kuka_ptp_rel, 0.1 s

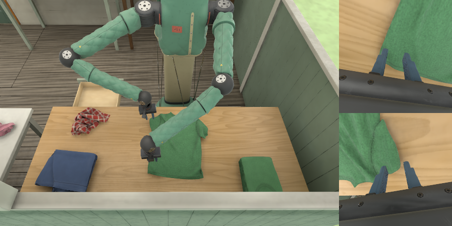R joints 73 59 -104 126 65 -67 67, 557 -237 884, 2 9 -100, 9 -99 -8, 35. L joints 82 -3 -110 58 92 -71 -113, 870 -209 888, 1 5 -100, -7 100 5, 33. Torso joints 814. Base. Camera 1387 -121 2116, -57 1 -82, 2 100 1

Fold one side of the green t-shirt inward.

R: PTP_REL {A1 -0.56, A2 0.16, A3 0.40, A4 -0.37, A5 -0.04, A6 0.69, A7 1.80}
L: PTP_REL {A1 -0.73, A2 -1.41, A3 0.36, A4 -2.95, A5 0.25, A6 -0.47, A7 -3.35}
